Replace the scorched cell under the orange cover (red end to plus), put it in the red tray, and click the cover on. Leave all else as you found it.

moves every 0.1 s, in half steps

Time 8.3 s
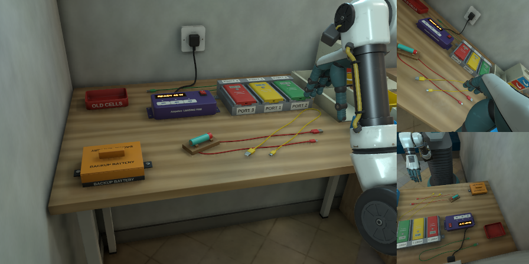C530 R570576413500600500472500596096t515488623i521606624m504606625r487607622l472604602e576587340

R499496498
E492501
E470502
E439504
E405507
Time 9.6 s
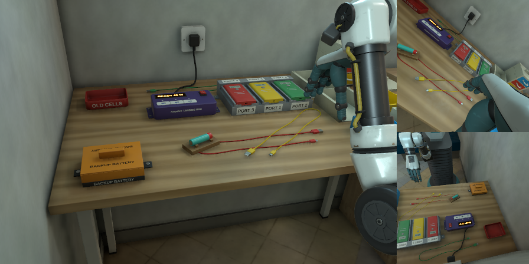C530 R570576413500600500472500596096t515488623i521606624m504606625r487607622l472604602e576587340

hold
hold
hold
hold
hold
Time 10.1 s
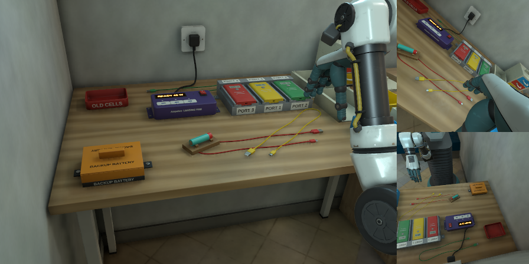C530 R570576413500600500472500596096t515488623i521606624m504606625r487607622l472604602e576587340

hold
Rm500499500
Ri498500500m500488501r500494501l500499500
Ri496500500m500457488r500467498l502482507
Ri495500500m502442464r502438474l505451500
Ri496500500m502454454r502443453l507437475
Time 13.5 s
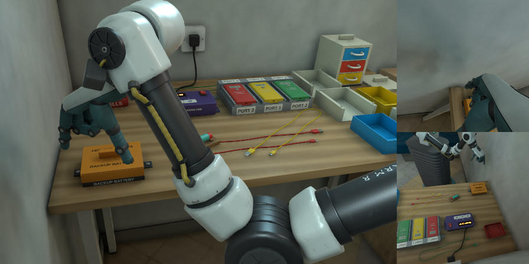C530 R460576362500600500405500531072t515488623i515605624m506544574r490540566l479539560e524587326

B500497519
B500499509
hold
hold
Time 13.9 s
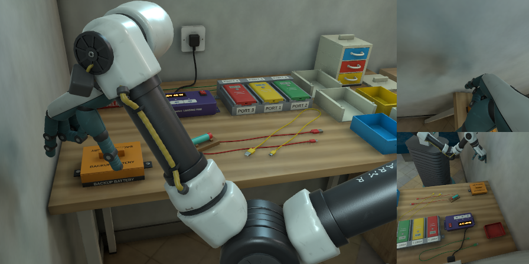C530 R457576358500600500404500528072t515488623i515605624m506544574r490540566l479539560e523587324

hold
hold
R503502515493512502500t500510501i500485501
R506508536485524505500t500512501i500483501
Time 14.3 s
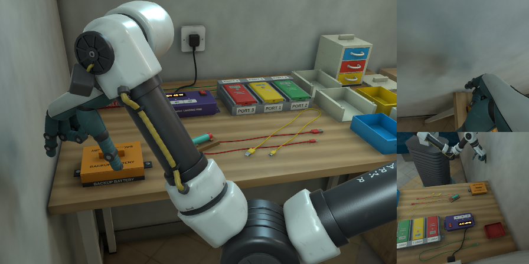C530 R457577359500600499405500530069t515489624i515602625m506544574r490540566l479539560e523587325

R508514562477538512500t500513501i500485501
R509518576471548515500t500512500i500487500
R511520583469554518500t500513500i500487500
R512522584469556521500t500513500i500488500
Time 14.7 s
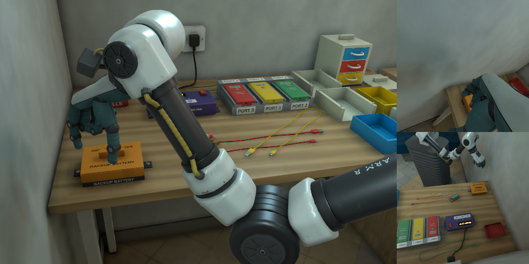C530 R458580372489598483417500556042t515506624i515581625m506544574r490540566l479539560e529592340

R512522584471554525500t500512500i500488500
R512522581474554528500t500511500i500490500
R512520581477554530500t500509500i500495500
R513520580478556531500t500509500i500496500
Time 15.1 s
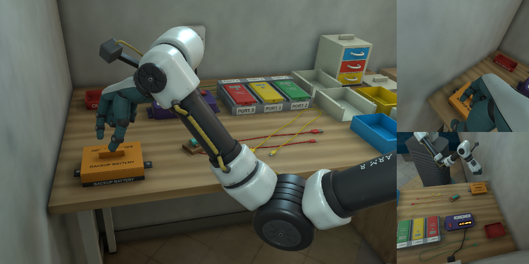C530 R459585388465590474442501581022t515520624i516569625m506544574r490540566l479539560e541598353

R513520577480554533500t501511498i501486497m500500499r500500499l500500499
R513522574483552533500t500502500i499498500m501500500l501500500
R511520564488546529500t501513496i501487496m500500499l500500499
R508520555493540526500t499498501i499506501m500500501l500500501
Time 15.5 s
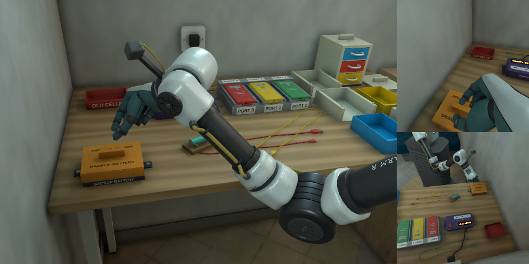C530 R460589403439577480472503596010t516528624i516562624m506544574r490540566l479539559e553603360

R506514539496530520500
R505510528497522516500t499494502
hold
Rr500500501
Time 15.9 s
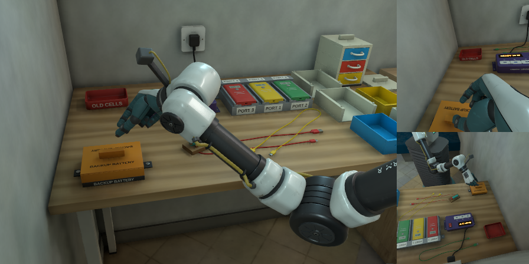C530 R461592409429569488487503599014t515526624i515567625m506544574r490540566l478539560e558605360

R501496498l500500499
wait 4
R503494497
R501492496
hold
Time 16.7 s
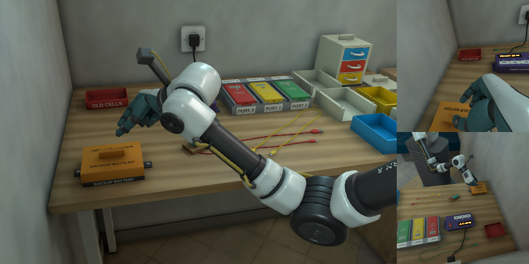C530 R461591409429569489487503599014t515526624i515567625m506544574r490540566l478539559e558604360

hold
hold
R488514492
R475532486
R470548482
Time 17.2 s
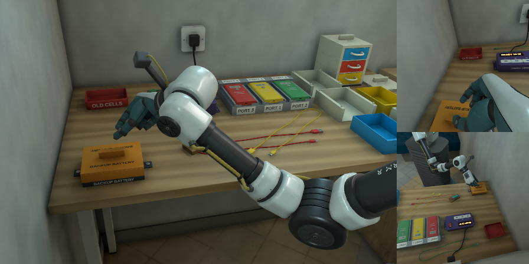C530 R459594408429570488487503599014t515526624i515567625m506544574r490540566l478539559e556605358

R476550488500498500500
R488544492
R497536497
R501526496
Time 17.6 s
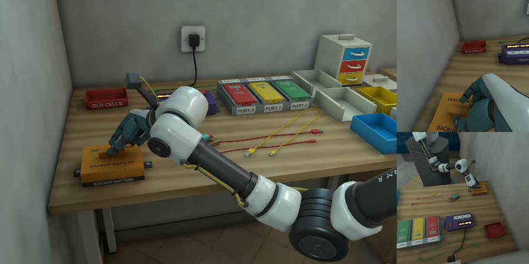C530 R455602407429570488486503599014t515526624i515567625m506544574r490540566l478539559e556607354

R501522496
R501512496
R501504498
hold
